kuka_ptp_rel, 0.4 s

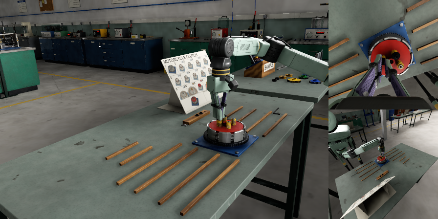R joints -23 113 -90 77 112 -95 112, 475 521 115, 0 0 -100, -18 -98 0, 7. Torso joints 607. Base. Camera -206 1265 468, 77 -55 -31, -59 -80 -4

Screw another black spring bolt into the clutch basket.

PTP_REL {A1 0.05, A2 0.00, A3 0.02, A4 0.06, A5 0.00, A6 0.06, A7 0.08}
GRIP(18.1)
